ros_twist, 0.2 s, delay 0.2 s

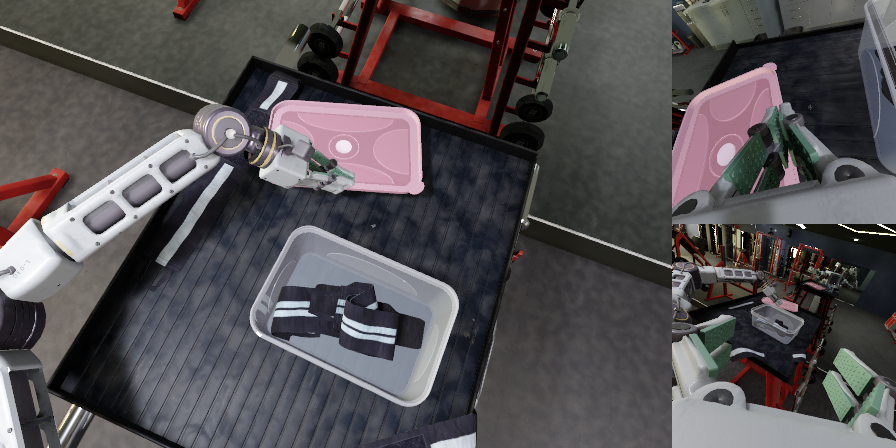R 305 -63 1534, 35 89 -29, 92 -38 -4, 112. L 564 680 1275, 71 -35 -61, -45 -90 0, 2. Camera 402 356 1956, 17 34 -93, 92 -39 2

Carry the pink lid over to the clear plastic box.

right_twist: {linear: {x: 0.000, y: 0.000, z: 0.000}, angular: {x: 0.00, y: 0.00, z: 0.00}}
right_gripper: {position: 0.112}
left_twist: {linear: {x: -0.014, y: -0.023, z: 0.216}, angular: {x: 0.01, y: -0.01, z: -0.04}}
left_gripper: {position: 0.000}
